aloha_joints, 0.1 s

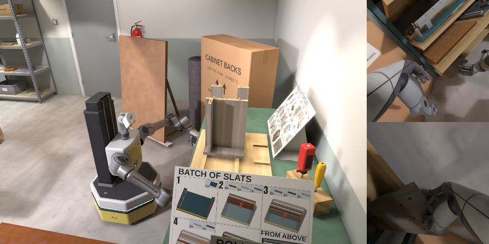R joints 63 24 -104 80 -4 -43 -73, 718 54 4, 91 42 -1, -2 1 -100, 15, tips 16 34 132, 35 71 136, 8 60 137, -11 61 130. L joints 45 76 -26 137 69 -83 52, 550 280 331, 0 0 -100, -97 26 0, 67, tips 12 -9 134, 25 -93 135, 7 -93 136, -12 -93 132. Torso joints 71. Base. Camera 872 -1560 1509, -20 87 -45, 98 21 -3
[0.788, 1.319, -0.447, 2.395, 1.204, -1.451, 0.907, 0.65, 0.012, -0.009, 0.134, 0.025, -0.093, 0.135, 0.007, -0.093, 0.136, -0.012, -0.093, 0.132, 1.093, 0.410, -1.809, 1.397, -0.072, -0.749, -1.270, 0.15, 0.016, 0.034, 0.132, 0.035, 0.071, 0.136, 0.008, 0.060, 0.137, -0.011, 0.061, 0.130, 0.071, 0.000, 0.000, 0.000]

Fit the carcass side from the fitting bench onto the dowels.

[0.787, 1.319, -0.447, 2.397, 1.202, -1.451, 0.908, 0.65, 0.012, -0.008, 0.134, 0.026, -0.092, 0.135, 0.007, -0.093, 0.136, -0.012, -0.093, 0.132, 1.091, 0.415, -1.809, 1.412, -0.087, -0.778, -1.269, 0.00, 0.020, 0.073, 0.111, 0.022, 0.042, 0.123, 0.006, 0.039, 0.125, -0.011, 0.056, 0.128, 0.072, 0.000, 0.000, 0.000]
